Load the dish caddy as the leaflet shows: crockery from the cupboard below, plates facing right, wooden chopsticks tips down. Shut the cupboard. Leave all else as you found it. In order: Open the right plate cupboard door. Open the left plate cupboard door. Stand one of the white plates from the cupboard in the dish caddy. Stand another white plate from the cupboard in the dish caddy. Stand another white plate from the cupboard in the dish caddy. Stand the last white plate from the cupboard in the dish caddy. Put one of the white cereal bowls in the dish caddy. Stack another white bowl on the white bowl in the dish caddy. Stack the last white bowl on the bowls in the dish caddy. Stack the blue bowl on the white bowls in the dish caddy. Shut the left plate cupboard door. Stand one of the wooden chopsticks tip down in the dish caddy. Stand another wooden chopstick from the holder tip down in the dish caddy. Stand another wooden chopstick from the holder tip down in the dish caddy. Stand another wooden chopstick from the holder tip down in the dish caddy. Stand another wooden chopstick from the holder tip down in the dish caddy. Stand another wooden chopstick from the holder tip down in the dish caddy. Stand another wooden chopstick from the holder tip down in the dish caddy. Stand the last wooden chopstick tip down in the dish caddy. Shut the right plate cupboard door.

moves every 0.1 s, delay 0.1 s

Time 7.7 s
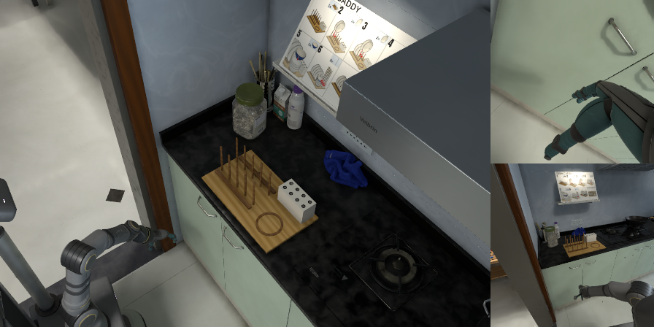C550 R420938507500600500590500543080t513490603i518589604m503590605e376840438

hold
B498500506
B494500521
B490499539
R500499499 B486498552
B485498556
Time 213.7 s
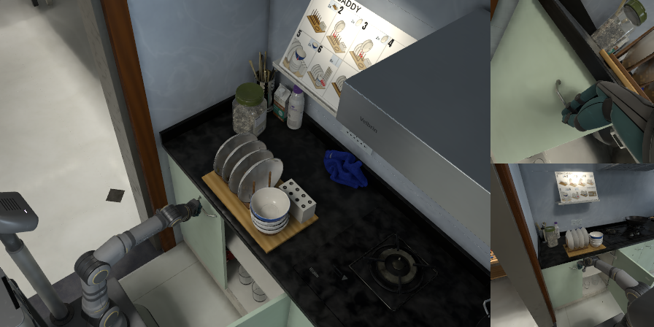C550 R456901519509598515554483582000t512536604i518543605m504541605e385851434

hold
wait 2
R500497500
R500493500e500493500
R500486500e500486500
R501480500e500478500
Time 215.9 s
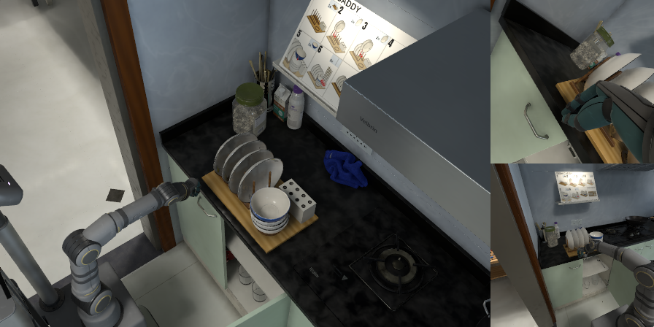C550 R457866518510598515554482582000t512536604i518543605m504541605e385818433

R501472499e500473500
R501473499e500473500
R500474499e500473500
R500474500e500473500
R500475500e500473500
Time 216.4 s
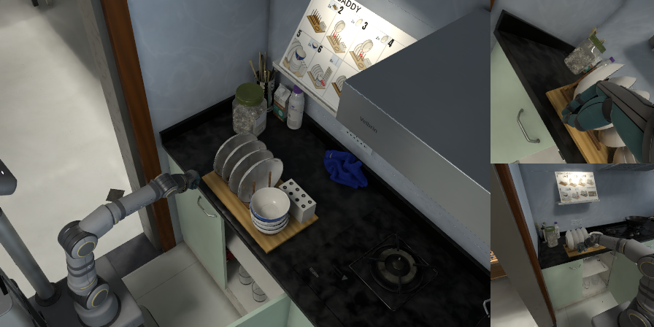C550 R457855518510598515554482582000t512536604i518543605m504541605e385806433

R501479500e501474501
R501486500e501480501
hold
hold
hold
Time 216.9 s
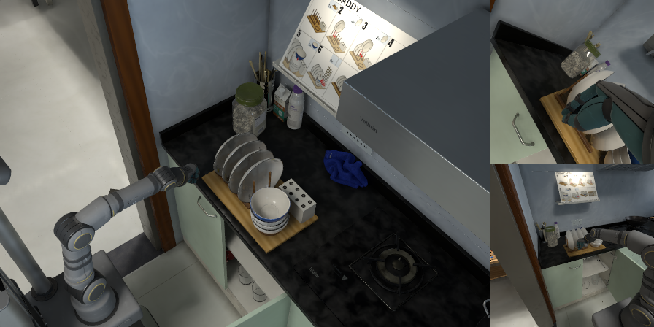C550 R457848518510598515554482582000t512536604i518543605m504541605e385797434

hold
R500497500
R500494500e500495500
R500488500e500489500
R501482499e500482500
R501476499e500477500
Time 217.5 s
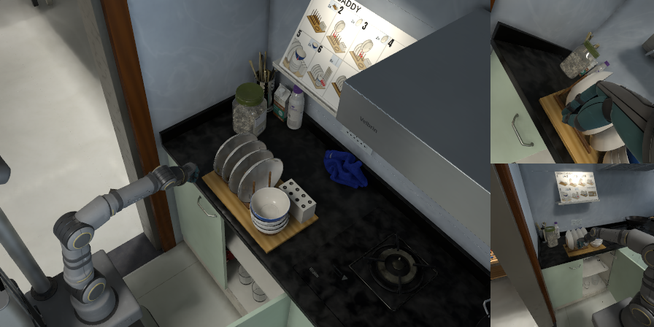C550 R457846518510598515554482582000t512536604i518543605m504541605e385795434

R501471499e500474500
R501467500e500473500
R500469500e500473500
R500471500e500473500
R500472500e500473500
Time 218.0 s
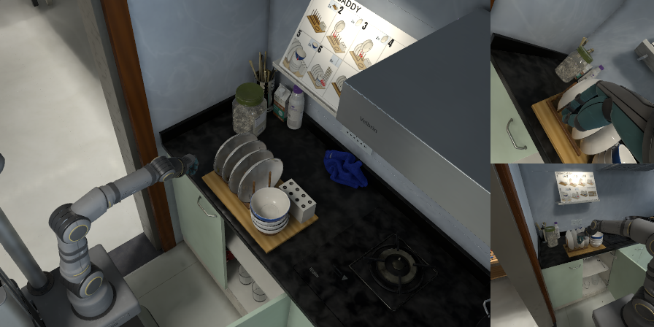C550 R457834518510598515554482582000t512536604i518543605m504541605e385785433

R501473500e500473500
R501473500e500473500
R501472500e500473500
R501473499e500473500
R501473499e500473500
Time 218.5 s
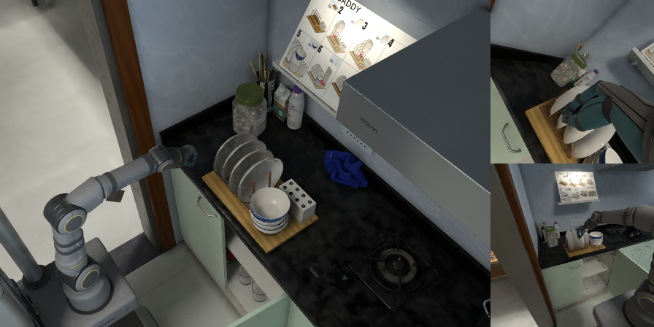C550 R457822518510598515554482582000t512536604i518543605m504541605e385774433

R501473499e500473500
R501474500e500473500
R500474500e500473500
R501473500e500473500
R500473500e500473500
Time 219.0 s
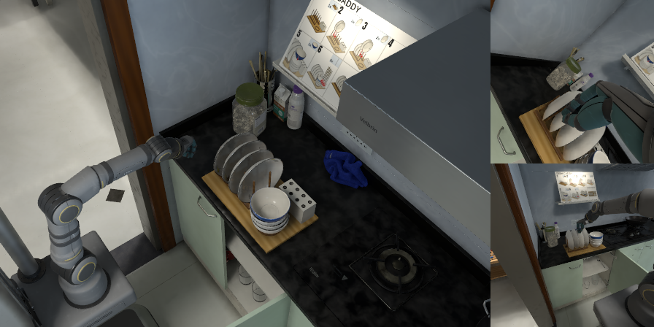C550 R457811518510598515554482582000t512536604i518543605m504541605e385762433

R501472500e500473500
R501473500e500473500
R501472499e500473500
R501474499e500473500
R501477499t501504500i499497499e500473500
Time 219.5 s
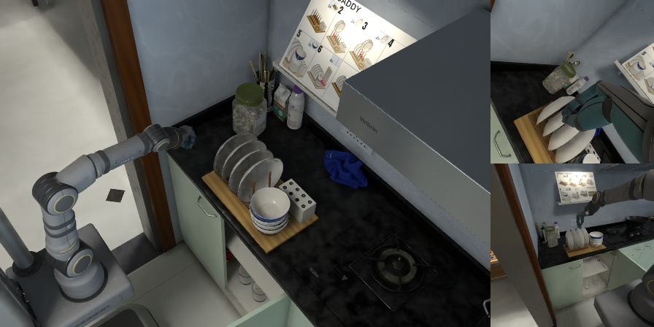C550 R457800518510598515554482582000t512536604i518543605m504541605e385751433

R501483500e500477501
R500490500t500503499e500485501
Ri500497499
hold
hold
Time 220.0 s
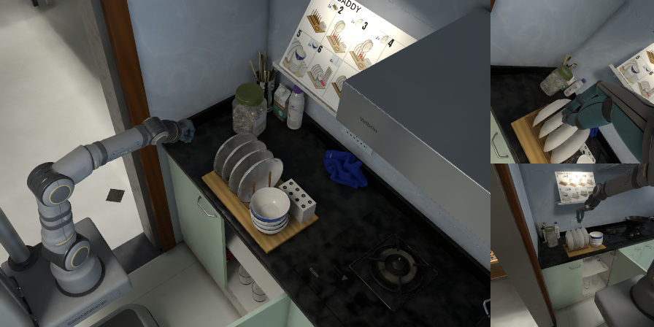C550 R457793518510598515554482582000t512536604i518544606m504542605e385742434

hold
R501499500
Rt500497501i500506502m500503501
Rt500481503i502521503m500514503
Rt499470503i502531502m500531504
Rt501466500i501532498m501538501
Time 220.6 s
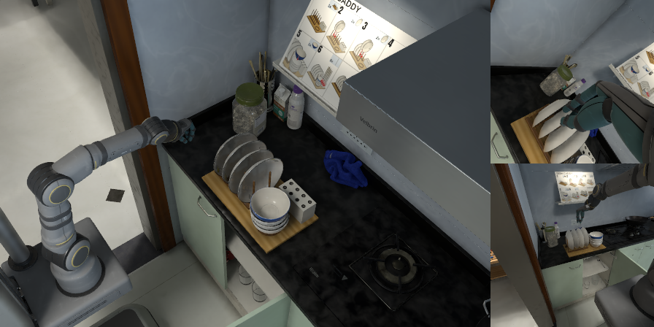C550 R457793518510598515554482582004t512532605i519552608m504546606e385743434

Rt501470497i500528496m502533498
Rt501479496i500518496m502520496
hold
hold
hold
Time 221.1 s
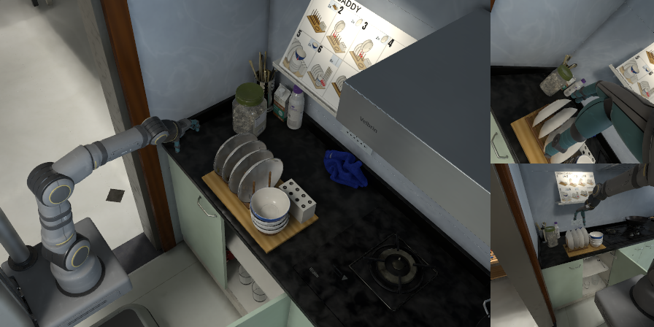C550 R457793518510598515554482582080t513491604i520588605m506588606e385743434

B505503500
B514507500
B525512499
B534516499
B543520499
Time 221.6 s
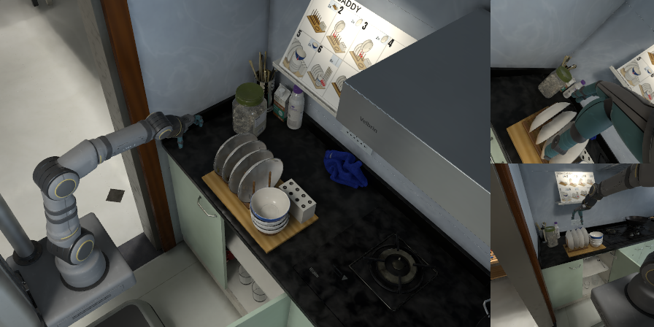C550 R460793525510598515554482582080t513489603i520589604m506589605e388743439

B550523499
B556526499
B560528499
B563530498
B564531498
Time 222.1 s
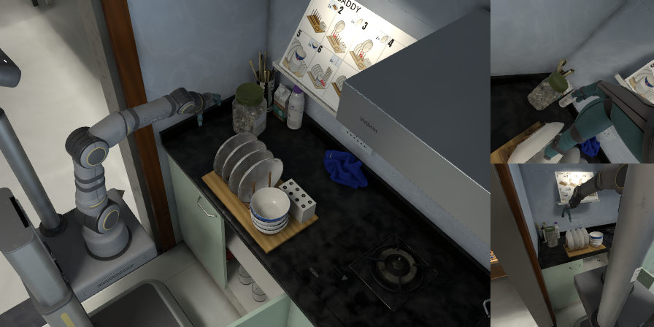C550 R475793551510598515555482582080t513489603i520589604m506589605e401743464

B564531498
B562529499
B559527499
B553525499
B547522499
